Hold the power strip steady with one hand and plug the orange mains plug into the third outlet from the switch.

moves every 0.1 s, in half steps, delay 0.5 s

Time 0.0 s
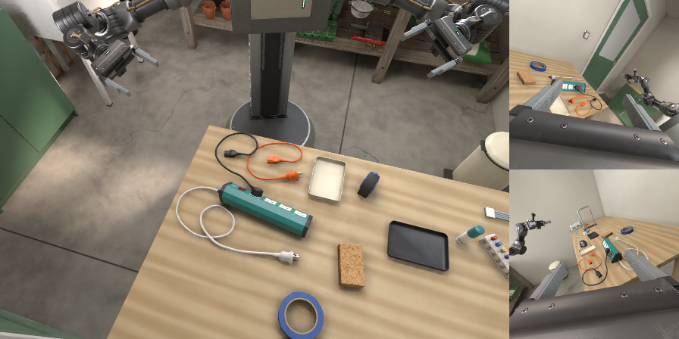C559 R418645416585516449447512416110e365664508 L598628416413508452452471583110e666660501

hold
B504500499
B516500495
B531500489
B545499484
B555499481
B560499480
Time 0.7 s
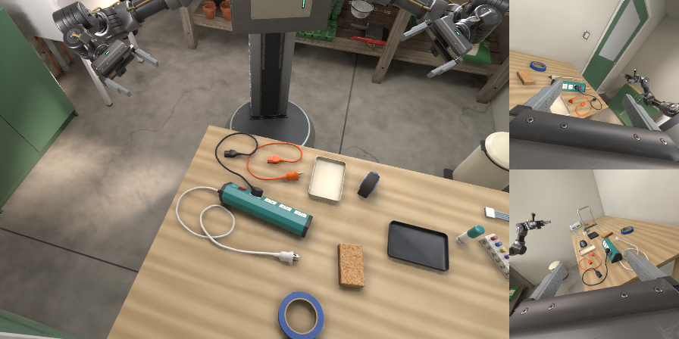C559 R418645416585516449447512416110e365664508 L598628416413508452452471583110e666660501

B559499481
B555499481
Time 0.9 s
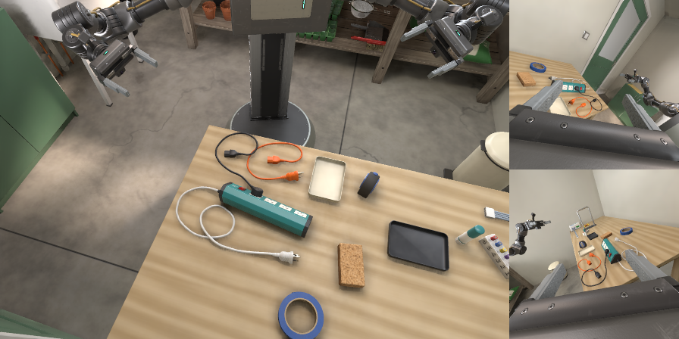C559 R417644413584516448446512417110e365664504 L597627411412507453453471583110e666660493

B546499484
B534500489
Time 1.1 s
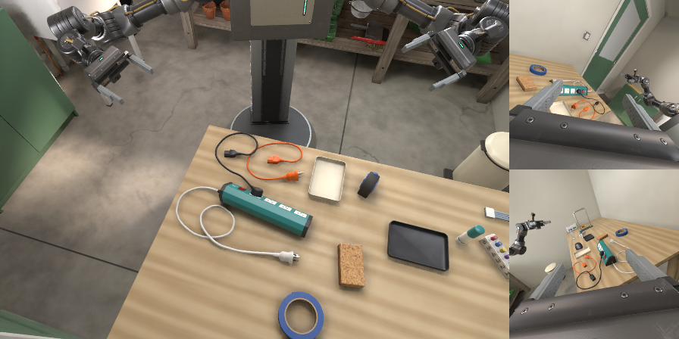C559 R414645406583516446444512418110e364664501 L595628400411507455455471584110e666660486

B518500495
hold
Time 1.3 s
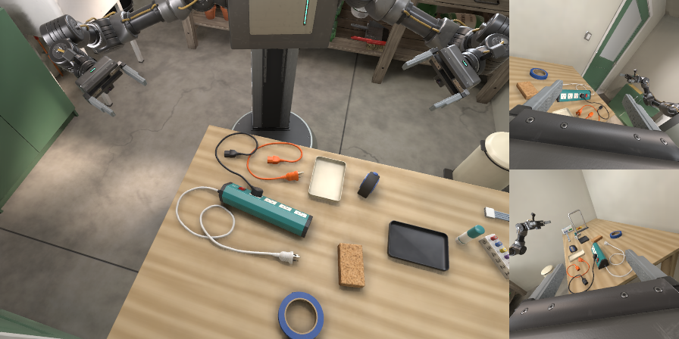C559 R410645394581516443441513420110e363664489 L590628381409508458458470586110e664660461

hold
hold
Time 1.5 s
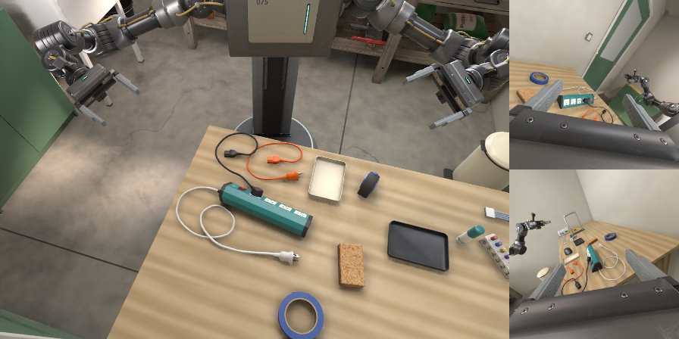C559 R407645386579516442440513421110e362664483 L587628369408508461460470587110e662660447

hold
hold
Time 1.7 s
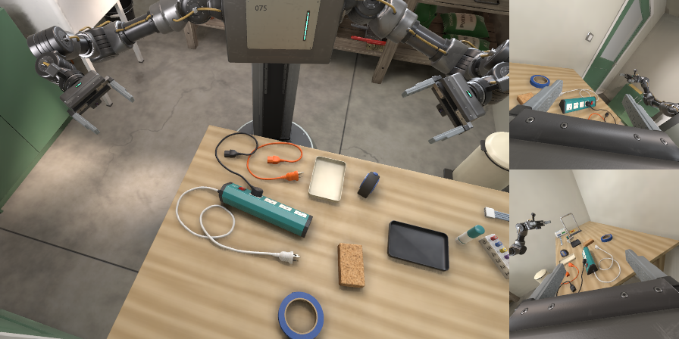C559 R405646382579517441439513422110e362664479 L585628363408508461461470587110e661660442

hold
hold
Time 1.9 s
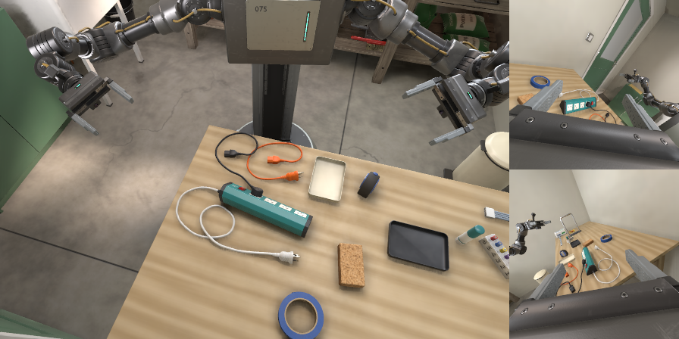C559 R406645383579516441439512422110e362664479 L585628365408507461461471587110e661660442

R519508499500494504460
R543520495501488508460
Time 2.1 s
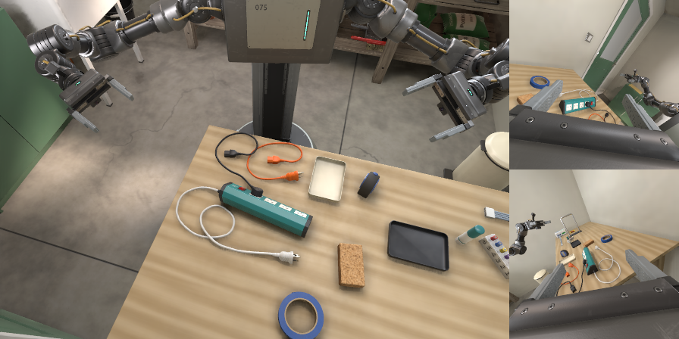C559 R406645383579516441439512422110e362664479 L585628365408508461461471587110e662660442

R571534490501482515460
R592542489501476519460
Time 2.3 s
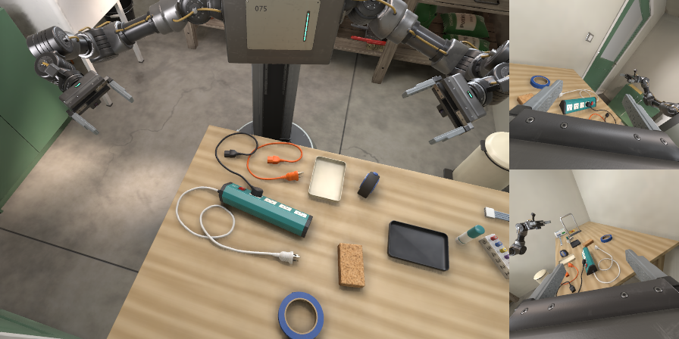C559 R406645383579516441439513422110e362664479 L585628364408508461461470587110e661660442

R607550488500472522464e506486436
R613554488500470523500e517498415
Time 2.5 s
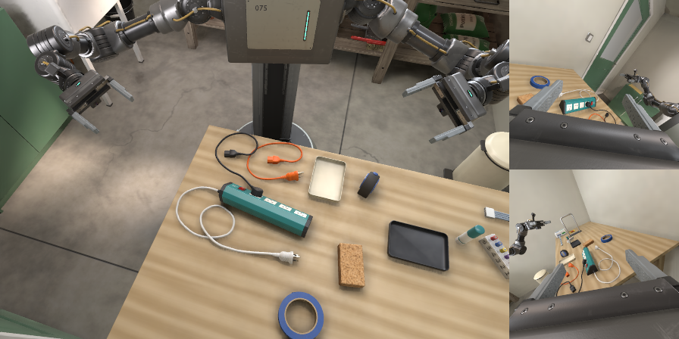C559 R406645383579517441439512421104e362664479 L585628365408508461461471587110e661660442

R615556487500468523500e529510401
R617556486501468525500e540512391
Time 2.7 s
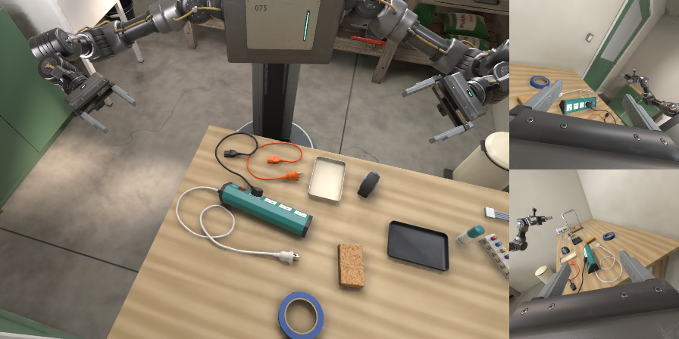C559 R412648382582520446443510418076e362662477 L585628365408508461461471587110e661660442

R615554487501468525500e543502392
R613554488501470525500e545492393
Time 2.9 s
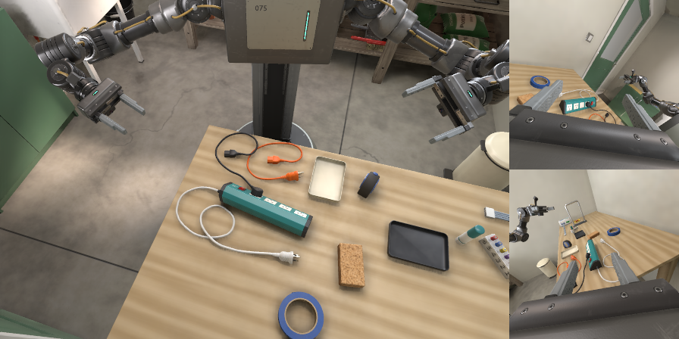C559 R422653381585526453450506413047e362660472 L585628365408508461461471587110e661660442

R613554488501468525500e545476398
R610554486501470525500e551470397
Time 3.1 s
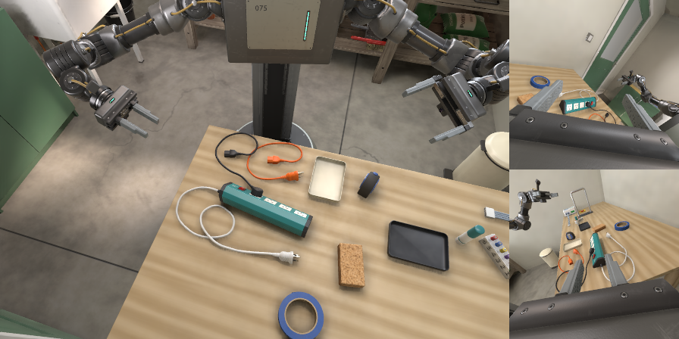C559 R433658380587533462459503409040e364661463 L585628365408508461461471587110e661660442

R610552486501468525500e559464397
R610554486501470525500e567458398
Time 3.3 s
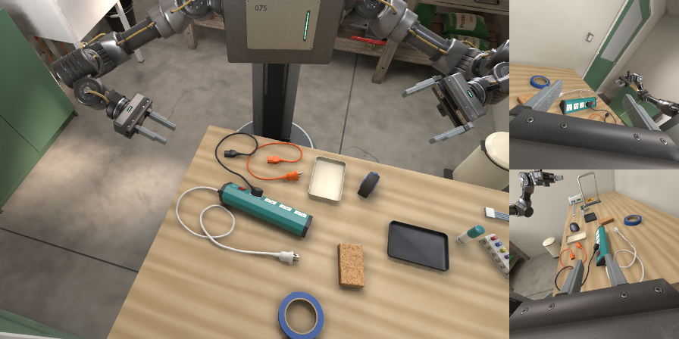C559 R441662378587538469466501406040e366662458 L585628365408508461461471587110e661660442

R611554488502470523500e576460401
R609558489502472523500e585462406
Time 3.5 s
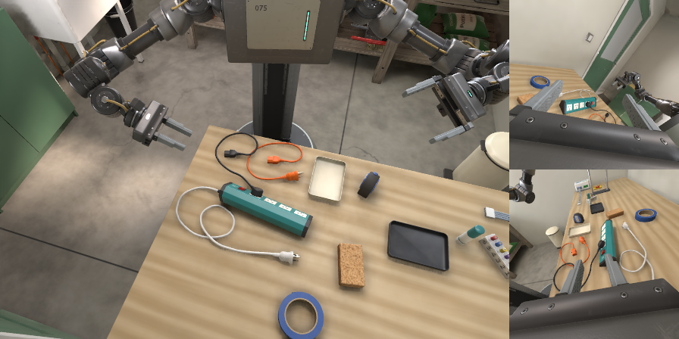C559 R454668377586547480478499402040e373661443 L585628365408508461461471587110e661660442

R608560492501474521500e594476414
R604564493499478520500e596490426
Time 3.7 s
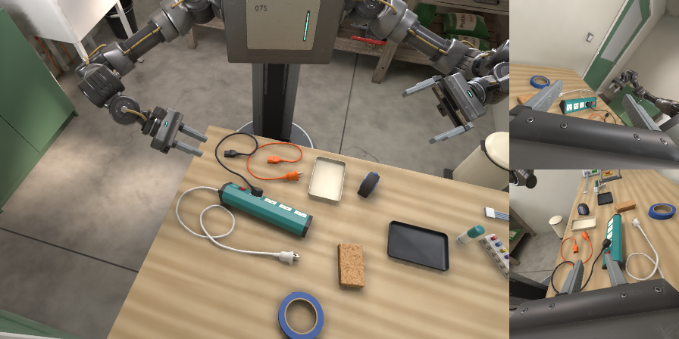C559 R462672376584552487486498401040e375659438 L585628365408508461461471587110e661660442

R591564498499484513500e584508445
R578560503499490509500
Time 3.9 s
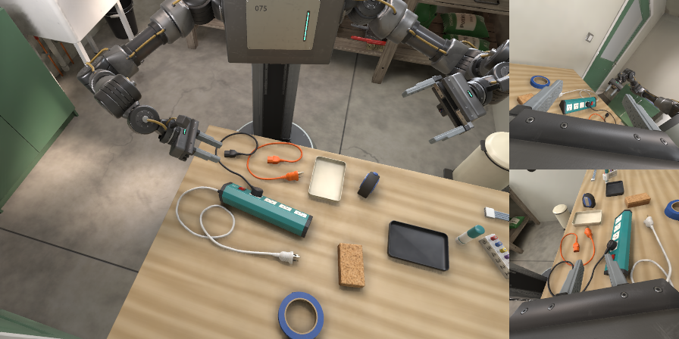C559 R473677374581559496496498400040e381655428 L585628365408508461461471587110e661660442

R558548506500494504500
R543536505
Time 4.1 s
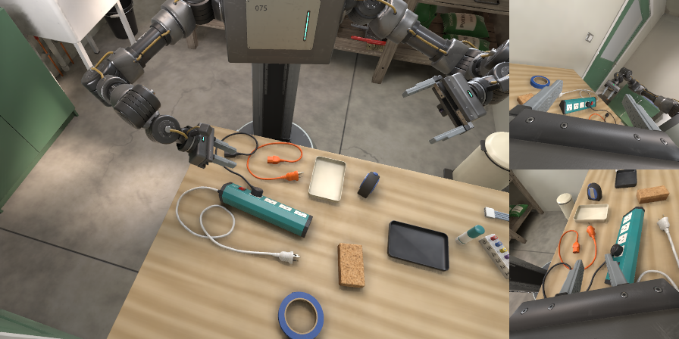C559 R485684373576565506508499400040e393651415 L585628365408508461461471587110e661660442

R522520502
hold
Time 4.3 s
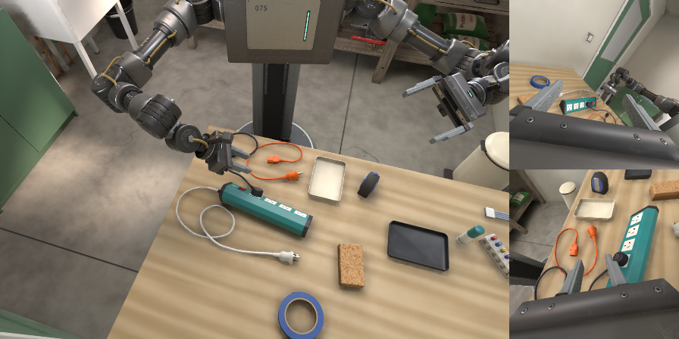C559 R495690373572569510514499401040e402651409 L585628365408508461461471587110e661660442

hold
hold
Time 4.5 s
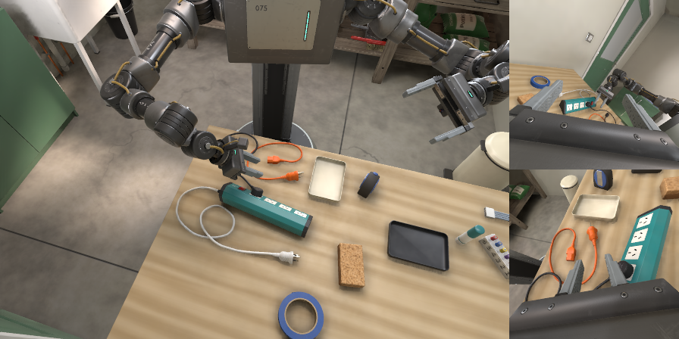C559 R501695373570571512517500401040e407653406 L585628365408508461461471587110e661660442

hold
R514512503498500507500
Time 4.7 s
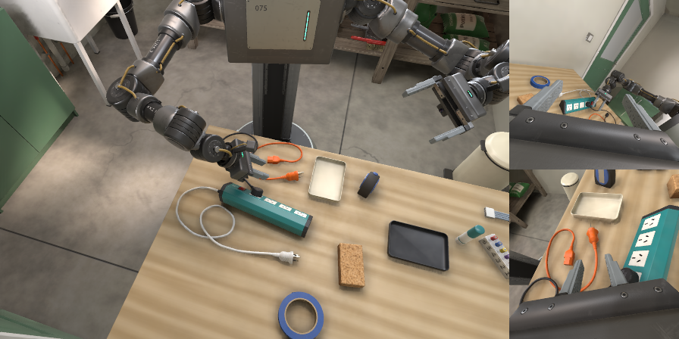C559 R504698373570571512517500401040e409654406 L585628365408508461461471587110e661660442

R527526505499500513500
R543538507497498520500
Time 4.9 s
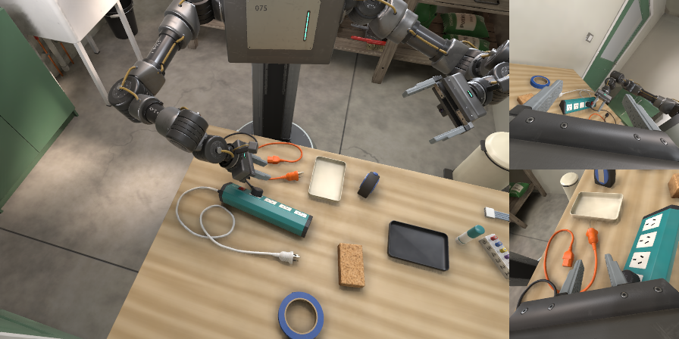C559 R504698373570571512517500401040e409654406 L585628365408508461461471587110e661660442

R548546508497500520500
R546546508497500514500
R537544508498500507500
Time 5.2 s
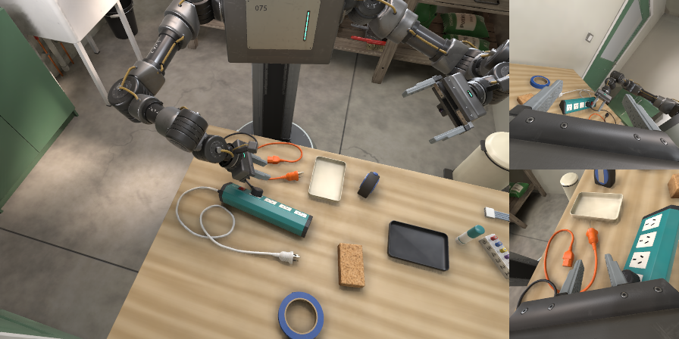C559 R504698373570571512517500401040e409654406 L585628365408508461461471587110e661660442

R525532504499500503500
R516524503
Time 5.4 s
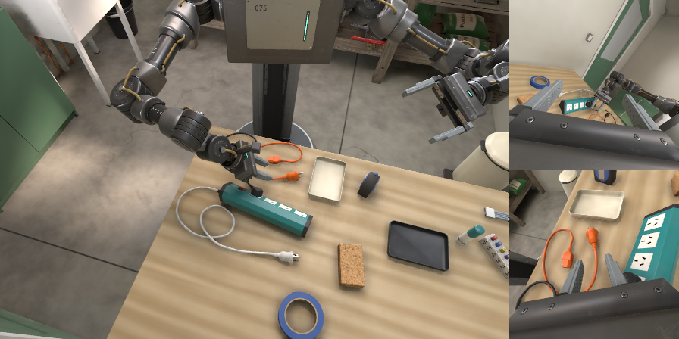C559 R507701374566574511517500401040e415654403 L585628365408508461461471587110e661660442

R509512501
R505506502
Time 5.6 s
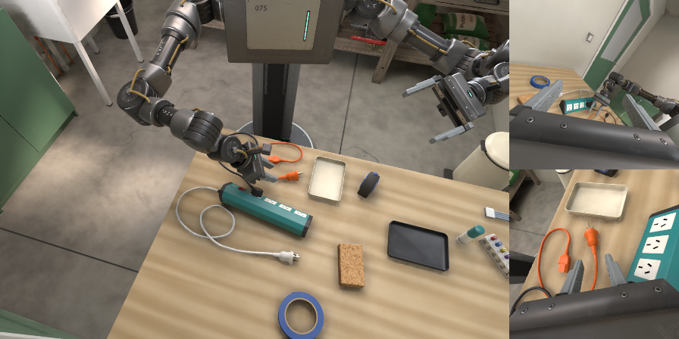C559 R512705374561579511517500402040e420655401 L585628365408508461461471587110e662660442

hold
R500500500500500500460
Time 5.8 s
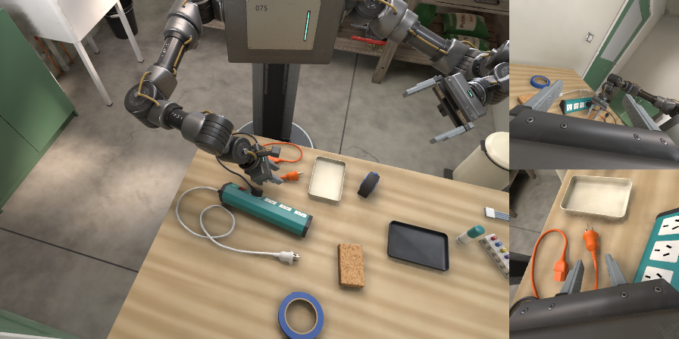C559 R514708375560579511517500402040e422656401 L586628365408508461461471587110e661660442

hold
hold
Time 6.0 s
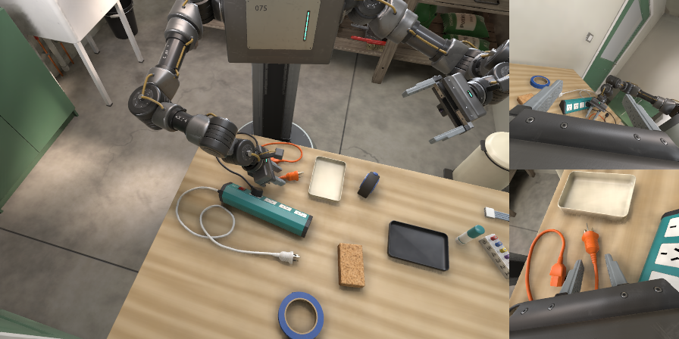C559 R516711375559580510517500402040e424658401 L585628365408508461461471587110e661660442

hold
hold
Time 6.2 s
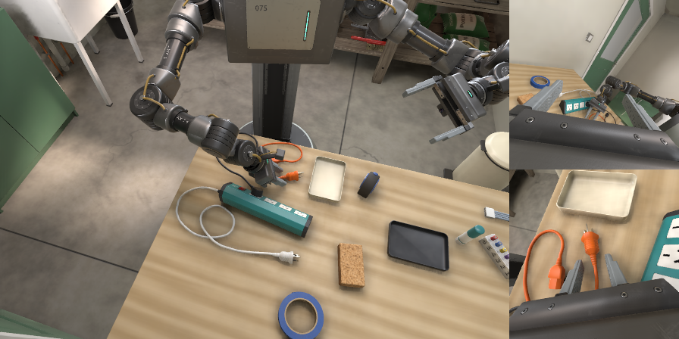C559 R517712375559580510517500401040e424658401 L585628365408508461461471587110e661660442

hold
hold
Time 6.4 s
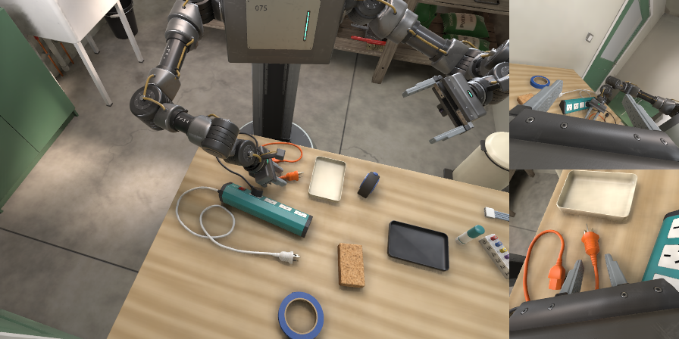C559 R517712375559580510517500401040e424658401 L585628365408508461461471587110e661660442

hold
R502478499
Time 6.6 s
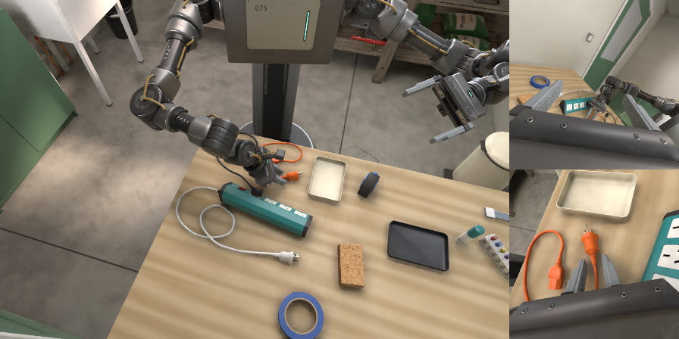C559 R517712375559580510517500401014e424658401 L585628365408508461461471587110e661660442

R504456499
R507422495e503442484
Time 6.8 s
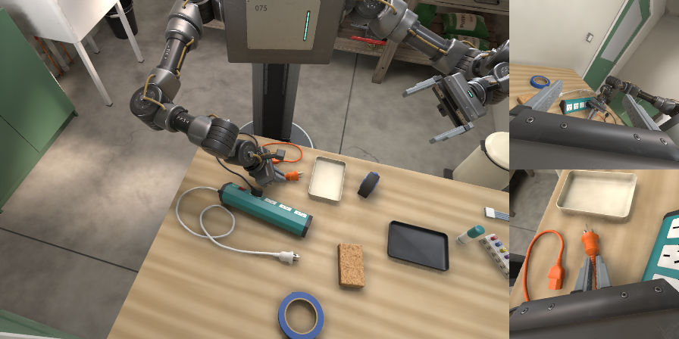C559 R517712375559580510517500401008e424658401 L585628365408508461461471587110e661660442

R509402495e504422482
R511384494e507406480
R512378493e509398484
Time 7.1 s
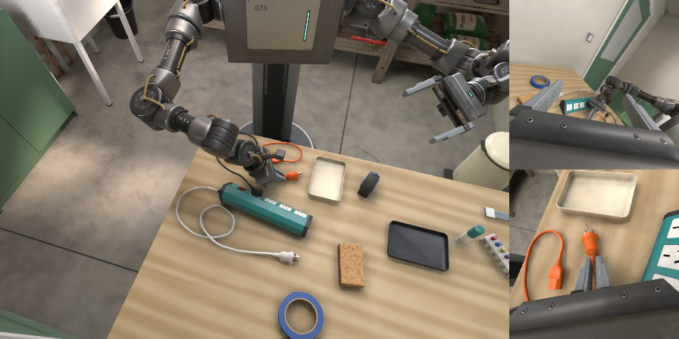C559 R517711375559580510517500401008e424657401 L585628365408508461461471587110e661660442

R512376493502500499500e510398488
R512376493504502499500e511394496
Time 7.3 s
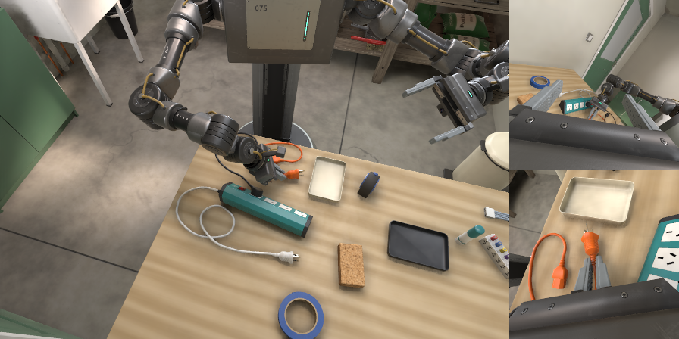C559 R517705375559580510517500401008e424653399 L585628365408508461461471587110e661660442

R512378493507504497500e511402500
R510380492511508496500
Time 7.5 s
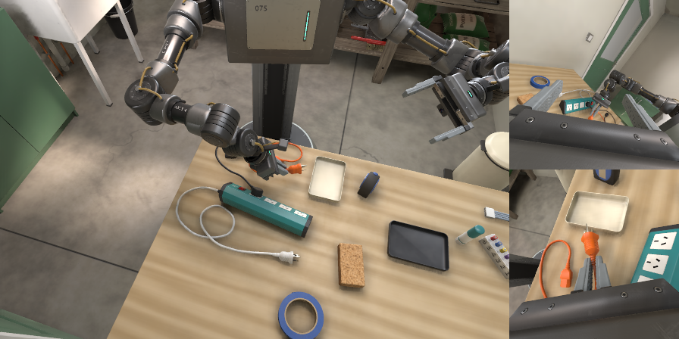C559 R518694374559580510517500401008e425645398 L585628365408508461461471587110e661660442

R507400495519516493500
R503422497526522490500
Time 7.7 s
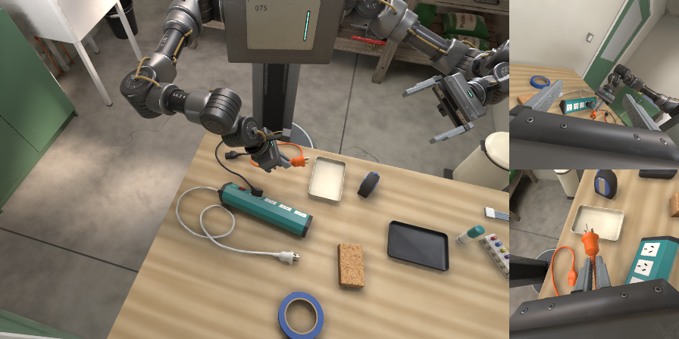C559 R519683373559580510517500401008e425635397 L585628365408508461461471587110e661660442

R500448500533526490500
R498462501532526488500
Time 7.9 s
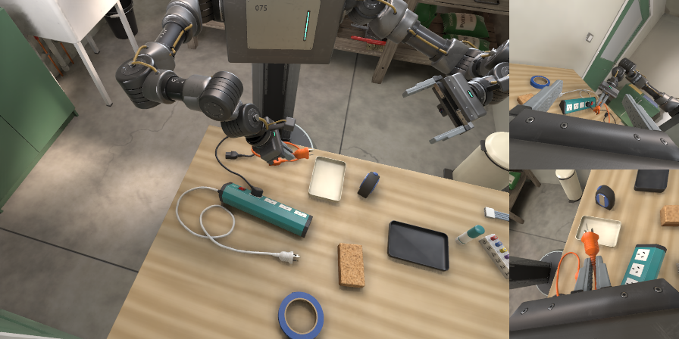C559 R521671373560579511516502401008e426625396 L585628365408508461461471587110e662660442

R498470501532526488500
R498472501532526488500
